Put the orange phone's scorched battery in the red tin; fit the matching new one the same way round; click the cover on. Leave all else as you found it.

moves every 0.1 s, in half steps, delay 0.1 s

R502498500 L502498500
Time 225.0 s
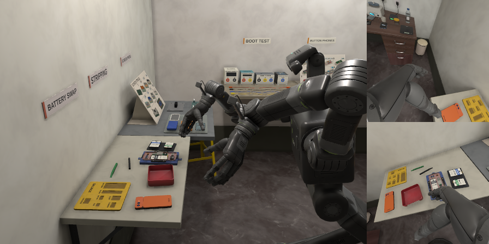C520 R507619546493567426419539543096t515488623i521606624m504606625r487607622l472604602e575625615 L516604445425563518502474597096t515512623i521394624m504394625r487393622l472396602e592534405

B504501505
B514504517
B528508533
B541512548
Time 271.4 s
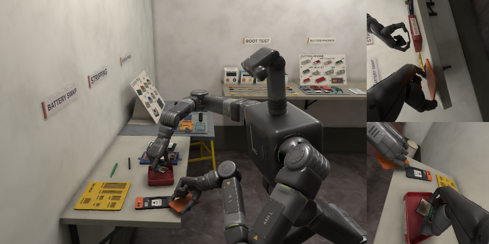C520 R473652518500600500448500415023t517520607i517572608m506545563r490543556l478542551e519602609 L492657465436556448563500423041t513492624i516416626m506455563r490457556l478458551e541656399

hold
hold
hold
L504498500
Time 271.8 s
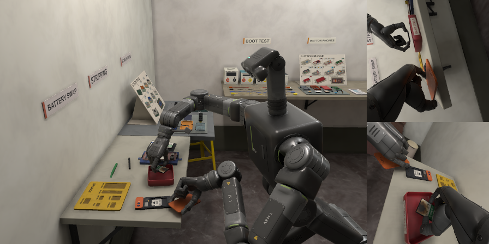C520 R473652518500600500448500415023t516520607i517572608m506545563r490543556l478542551e519602609 L491657465436556448563500423041t513492624i516416626m506455563r490457556l478458551e541656398

R504498496 L506496499
hold
hold
hold
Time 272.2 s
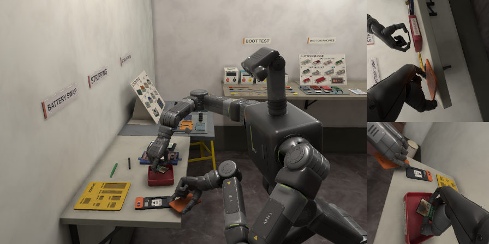C520 R473652517500600500448500415023t516520607i517572608m506545563r490543556l478542551e519602609 L492657465436556448563500423041t513492624i516416626m506455563r490457556l478458551e541656399

R502506500
R502516498
R502528498
R504536498 Lt505468494
R504532500
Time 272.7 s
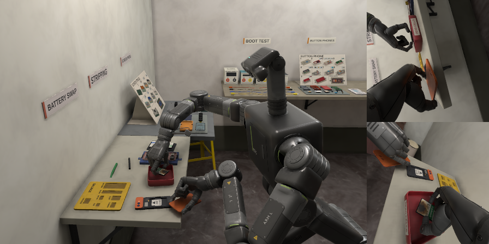C520 R473656517500600500448500414023t516520607i517572608m506545563r490543556l478542551e519603609 L492657465436556448563500423041t513492624i516416626m506455563r490457556l478458551e541656399

R502526498
R502516498
R502508498t500510497i502489496
R502500500t500503499i501496499
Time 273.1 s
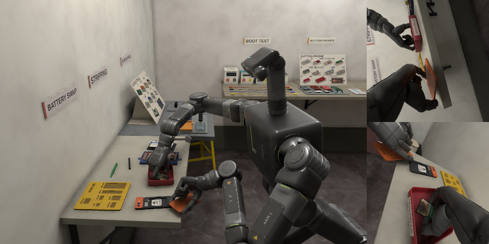C520 R473662517500600500448500415023t516520607i517572608m506545563r490543556l478542551e519606608 L492657465436556448563500423040t516491624i516416626m506455563r490457556l478458551e541656399

Rt500499500i500501500
Rt500498500
Rt499497500i499503500
Rt499496500i499505500m500499502r500499501l500499501 Lt501468494
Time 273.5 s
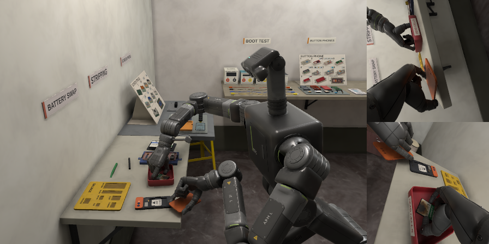C520 R473662517500600500448500415025t516519607i517573608m506545563r490543556l478542551e519606608 L492657465436556448563500423040t516491624i516416626m506455563r490457556l478458551e541656399

Rt500498500m500499505r500497503
Rm500500506r500498506l501498505
Rm500500506r500499504l501499504
Rm500500506r500500503
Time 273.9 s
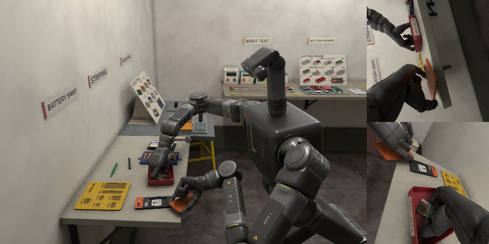C520 R473662517500600500448500415029t515516607i516577608m506545568r490540560l478540554e519606608 L492657465436556448563500423040t515491624i516416626m506455563r490457556l478458551e541656399

Ri500499500m500499505r500500502l501499503
hold
Rr500500502l501499503
R502496498m500500501r500500502l500500502
R502490498r500500502
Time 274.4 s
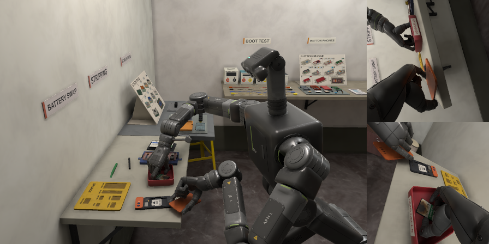C520 R473662517500600500448500415029t516516607i516577608m506544573r490540563l479539558e519606608 L492657465436556448563500423040t514491624i516416626m506455563r490457556l478458551e541656399

R502480500500498502500r500500502
R502466504501496506500l500500501
R505452511504490514500i500501500
R509438525511482527500
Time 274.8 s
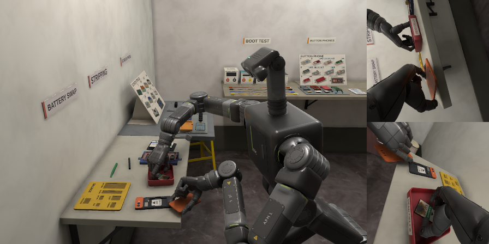C520 R473658518498600500449499414029t516516607i516576608m506544574r490540566l479539559e519605609 L492657465436556448563500423040t514491624i516416626m506455563r490457556l478458551e541656399

R513430541520472540500
R514438559533462549500
R514452573544456550500
R513472583551450539500e552480531
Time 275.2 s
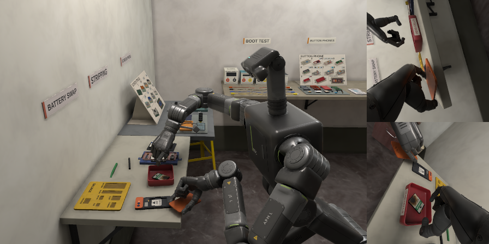C520 R474645527471595511467501406029t515516607i516577608m506544574r490540566l478539560e527600615 L492657465436556448563500423040t514491624i516416626m506455563r490457556l478458551e541656399

R512488589555446526500e551482529
R510496593558444514500e545492523
R510500593557442504500
R510502595554442498500
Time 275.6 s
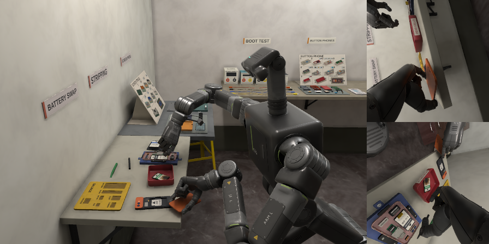C520 R475641546444578528501535406029t515516607i516577608m506544574r490540566l478539560e538597621 L492657465436556448563500423040t514491624i516416626m506455563r490457556l478458551e541656399

R509500598554442494500
R506502596551442486500
R504506594546440475500
R502518594533438456500
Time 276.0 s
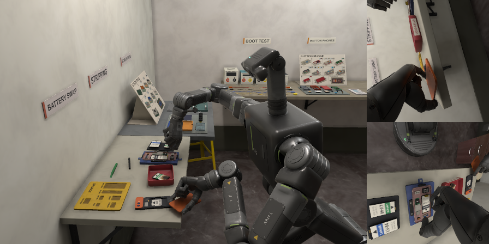C520 R477642567434569530539565434029t515516607i516577608m506544574r490540566l478539560e545598624 L492657465436556448563500423040t514491624i516416626m506455563r490457556l478458551e541656399

R500532591519440436500
R496540577501448421500
R491544563489456415500e417498461
R491538545484468423500
